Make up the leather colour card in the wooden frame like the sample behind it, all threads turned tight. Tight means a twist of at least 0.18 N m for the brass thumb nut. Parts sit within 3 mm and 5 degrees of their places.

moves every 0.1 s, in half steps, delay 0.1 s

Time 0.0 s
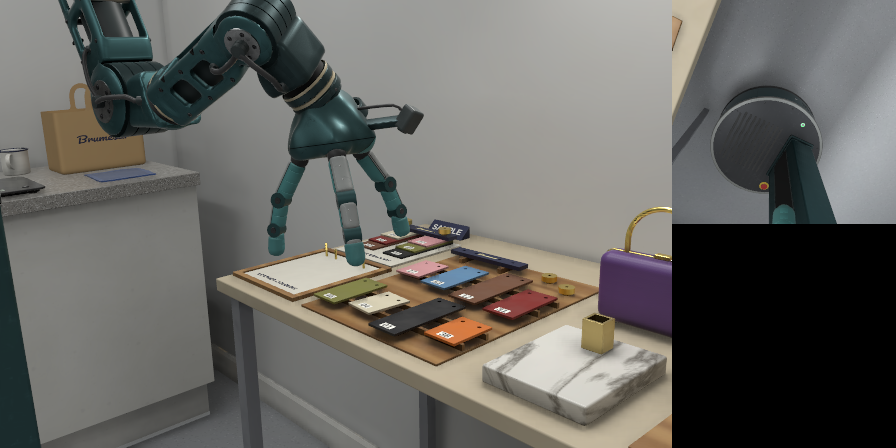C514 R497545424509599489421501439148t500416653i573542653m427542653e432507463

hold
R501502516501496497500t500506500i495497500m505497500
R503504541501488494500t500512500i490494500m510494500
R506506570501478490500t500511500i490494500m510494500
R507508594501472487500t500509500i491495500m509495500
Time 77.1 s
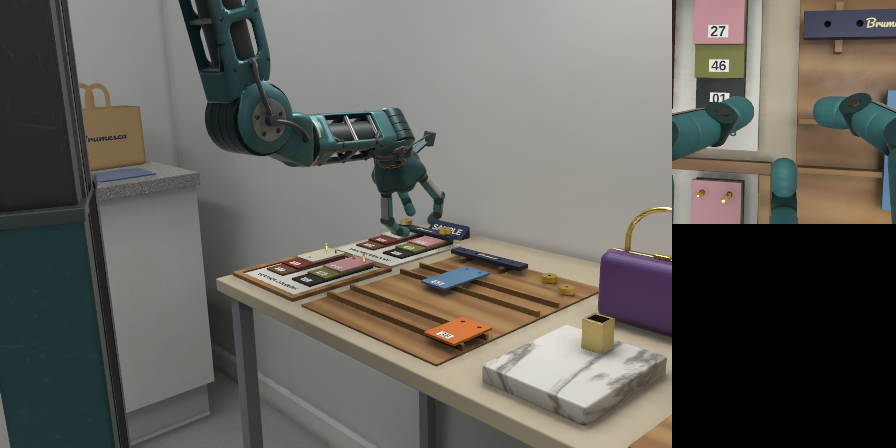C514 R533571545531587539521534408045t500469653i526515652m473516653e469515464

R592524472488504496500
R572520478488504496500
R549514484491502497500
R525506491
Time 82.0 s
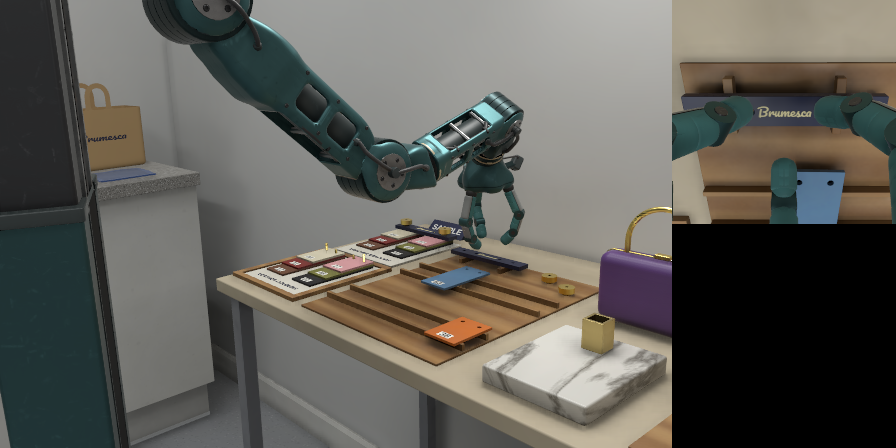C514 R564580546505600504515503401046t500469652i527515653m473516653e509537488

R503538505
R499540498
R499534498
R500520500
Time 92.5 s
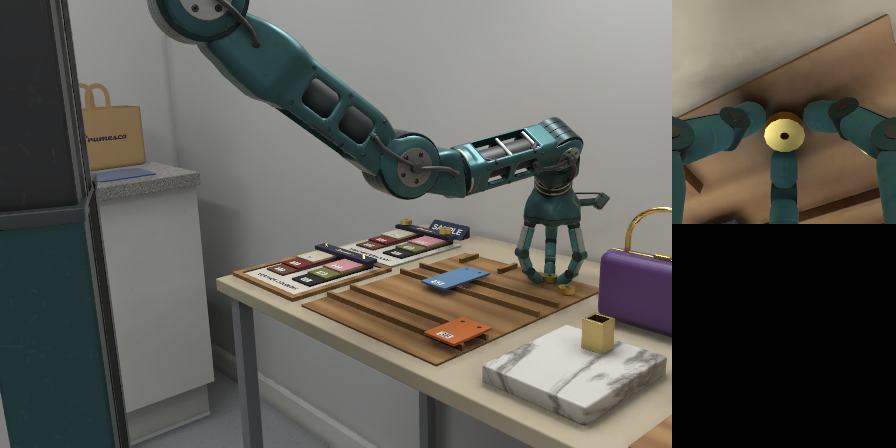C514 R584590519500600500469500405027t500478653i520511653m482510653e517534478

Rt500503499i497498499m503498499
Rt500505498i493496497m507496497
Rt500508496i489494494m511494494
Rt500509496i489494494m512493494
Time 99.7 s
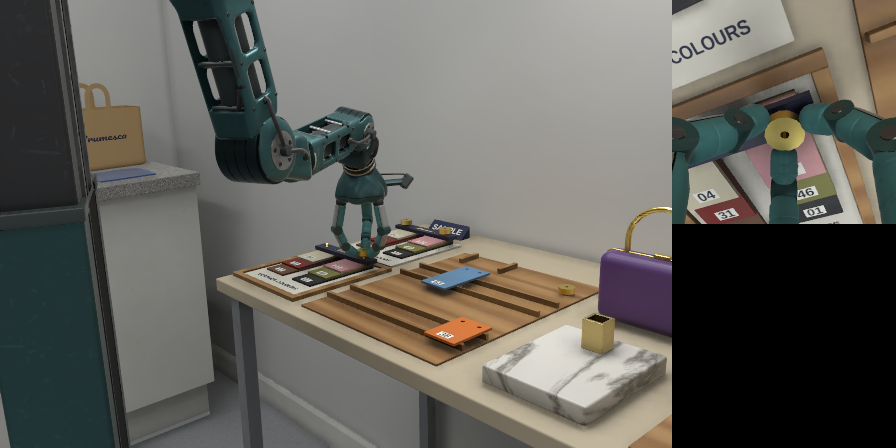C514 R506584547500600500482500402023t500480653i518510653m483510653e469526474

R501498502500386500500t500496500i504502500m496503500
R502498503501382502500t500495500
R502500503501380502500t500502500i499499500m501499500
R501500502501380502500t500503499i498499499m502499499
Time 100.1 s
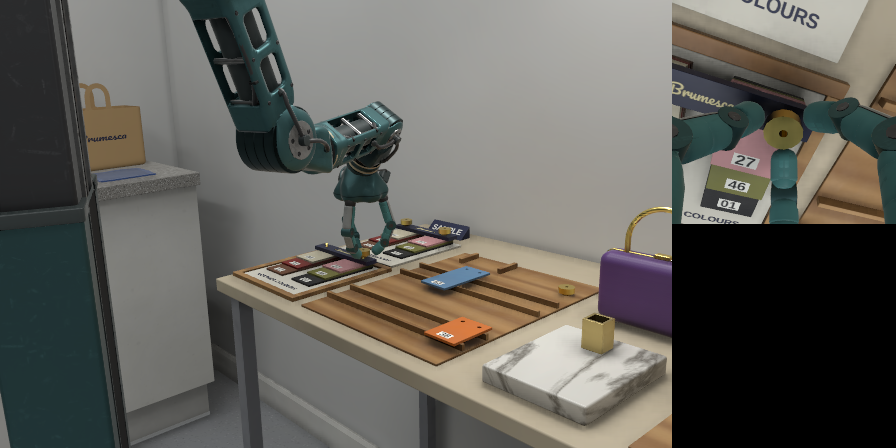C514 R506584547501600499556499417031t500476653i521512652m479512653e476523480

R501500502500382500500t500506498i494496498m507496498
R501500502500382500500t500503500i498499500m503498500
R498502501498384501500t500501500i499500500m501499500
R498500501498448501500t500504498i497498498m504498497
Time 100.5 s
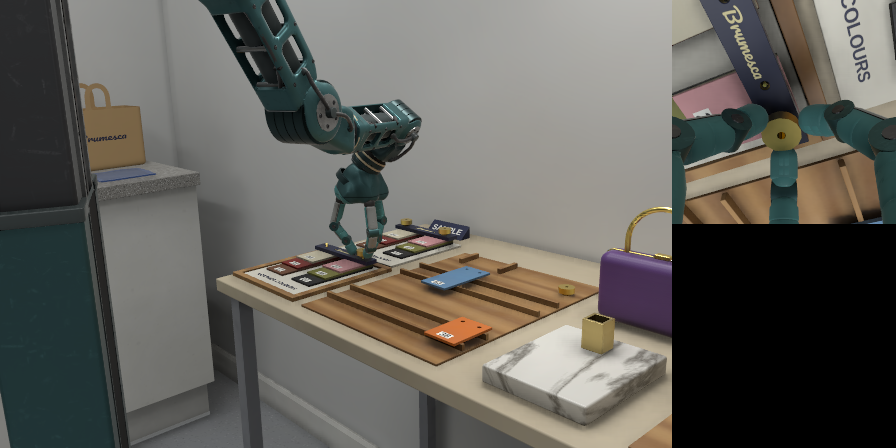C514 R506584548501600500599499489023t500479652i517510651m483510652e485514493

R500500500500540500500t500508496i492495496m509495495
R502502499500600500500t500505498i494497497m507496497
R502498496500618500500m505497498
R501498497500620500500t500505498m506497497
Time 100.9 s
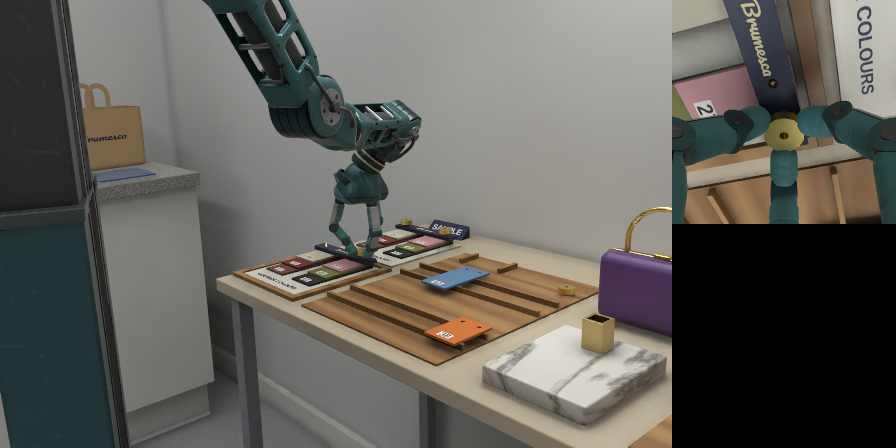C514 R506584548500600500598500481021t500481651i516509651m484509651e485515492

R500500500500618500500t500506498i493496497m507496497
R500500500502618499500t500507497m508496496
R500500500501618497500t500506498m507496497
R499500498501616497500t500502499i497498499m503498499
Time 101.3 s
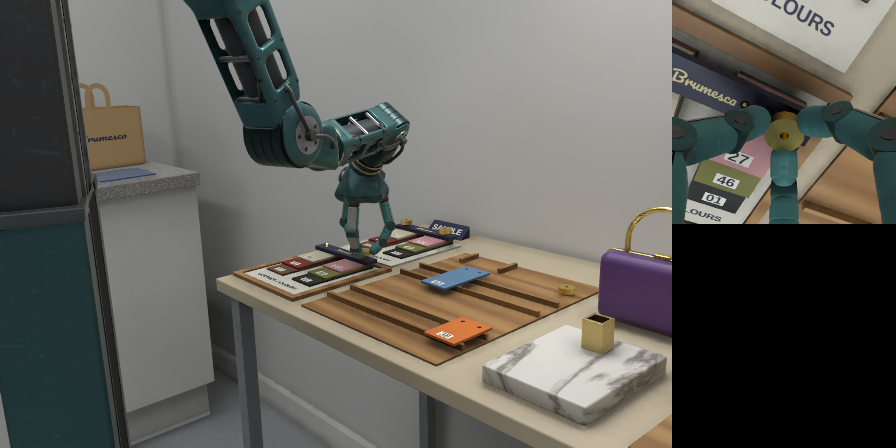C514 R506584548500600499550499413021t500481651i516509651m484509651e476523480

R499500498502612499500t500499500i501500500m499500500
R500498500502562499500t500499500i501501500
R500498500500478500500t500498500i502501500m498501500
R500498500498416501500t500498500i502501500m498501500
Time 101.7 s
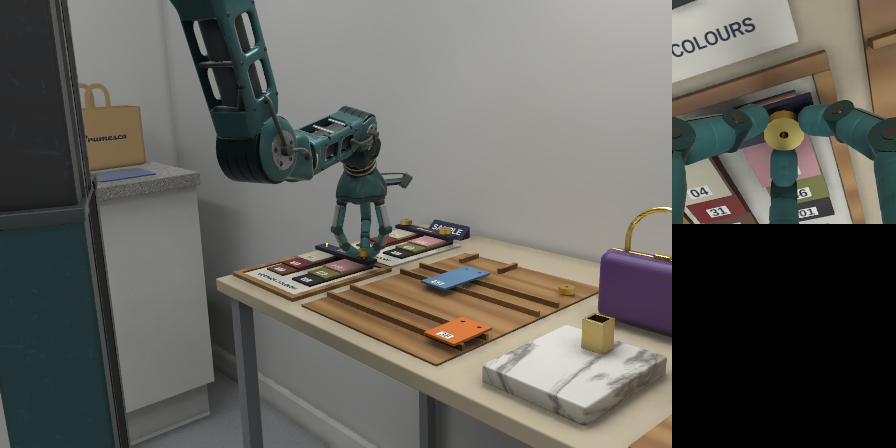C514 R506584548500600500483500402023t500479652i517510651m483510652e469526474

R500498500500390500500
R501498502501382502500t500498500m498501500
R501500502501380502500t500498500i502501500m498501500
R501500502501382502500t500504501i498499501m502499501
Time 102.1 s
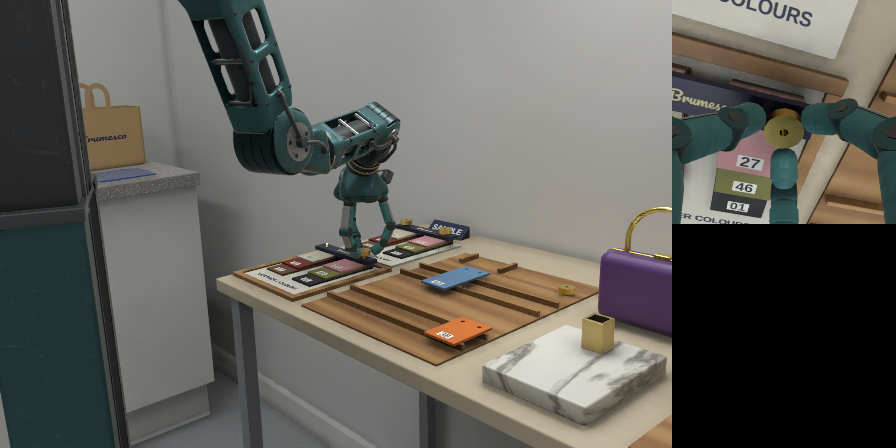C514 R506584547501600499550499414028t500477652i519511651m481511652e476523479

R501500502500382500500t500504501
R501500502500382500500t500504500m503498501
R498502501498382501500t500502499i499499499m502499499
R498502501498418501500t500505497i495497497m506497497
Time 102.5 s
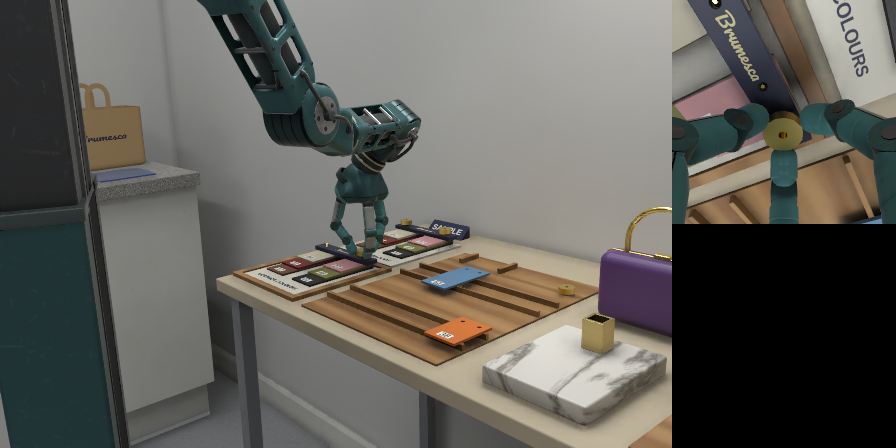C514 R506584548501600500598499481024t500480653i518510652m482510653e485515492

R501498502500504500500t500508497i491495496m509495495
R502500499500582500500i492495496
R502498499500614500500i494496497
R501498497500618500500t500505497i495497497m506496497
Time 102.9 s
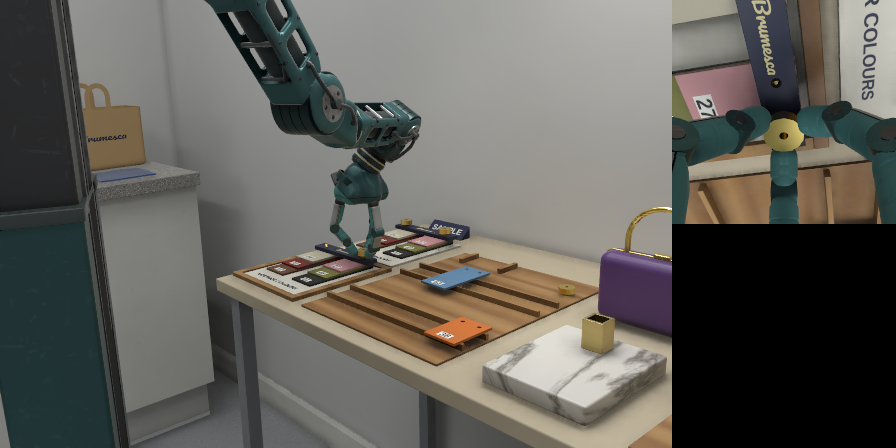C514 R506584548500600500599500489020t500482652i516509651m484509652e485514493

R500500500502618499500t500506497i494496497m507496497
R500500500502620499500t500507497i492495496m508495496
R499498498500618500500m509495496
R499498498500616500500t500504499i495497498m505497498
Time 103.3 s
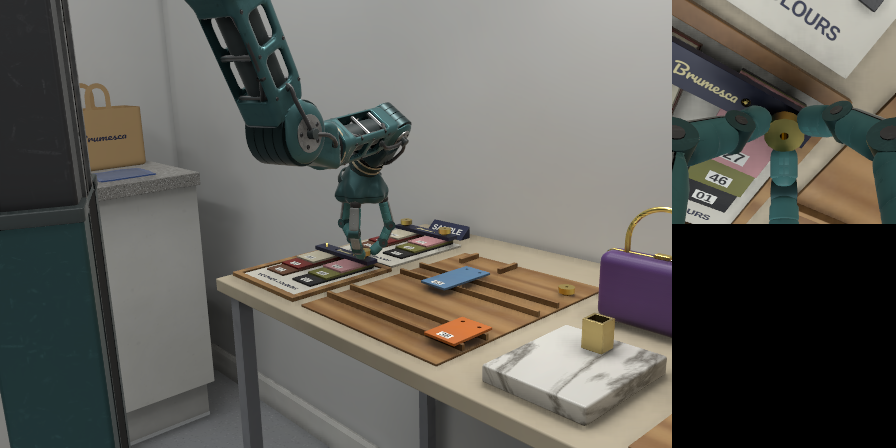C514 R506584548500600499557499418021t500482652i516509651m483510652e477523480

R499500498502612499500t500501500i499500500m501500500
R499498498502590499500t500499500i501500500m499501500
R499498498500514500500i501501500m498501500
R500498500500438500500t500498499i502501499
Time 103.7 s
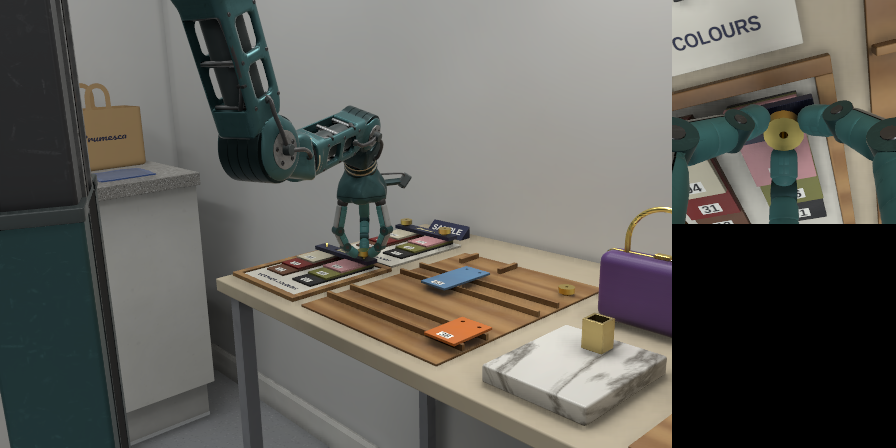C514 R506584547500600500484500401023t500480653i517510652m483510652e469526474

R501498502500396500500t500498499i502501500m497502500
R501498502500384500500t500498499i502501500
R501498502500380500500t500499500
R501500502501380502500t500500501i500500501m501499500
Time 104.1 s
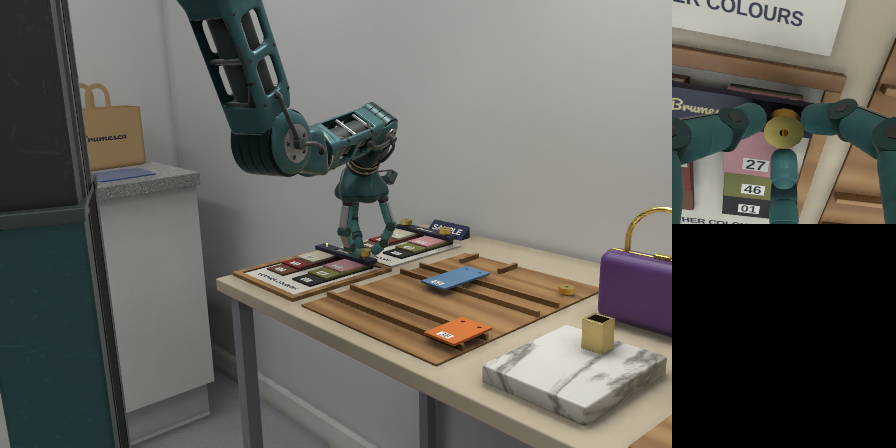C514 R506584547500600499542499409028t500478652i519511651m480511652e475524478

R501500502501382502500t500503501i498499501m503498500
R501502502500382500500t500504501
R498502501500382500500t500501500i499499500m501499500
R498500501498392501500t500503498i496498498m503498498
